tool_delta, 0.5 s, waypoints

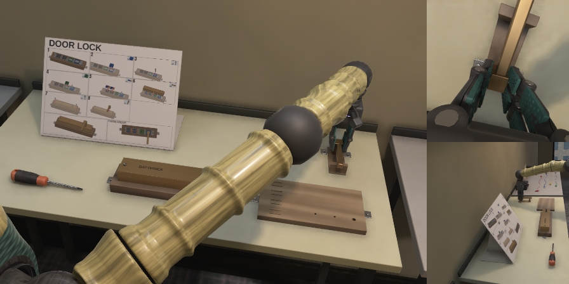R 425 866 1127, 1 100 0, -99 1 15, 26. Base. Camera 910, 3 62 79, 100 -5 0

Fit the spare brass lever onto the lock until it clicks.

R510519398500500500474
